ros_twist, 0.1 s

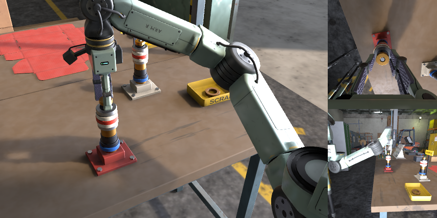R 744 38 210, 0 0 -100, 82 -57 0, 39. Camera 214 524 687, 47 -66 -58, -80 -60 2

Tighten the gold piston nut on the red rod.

twist: {linear: {x: 0.000, y: 0.005, z: 0.001}, angular: {x: 0.00, y: 0.00, z: 2.25}}
gripper: {position: 0.039}
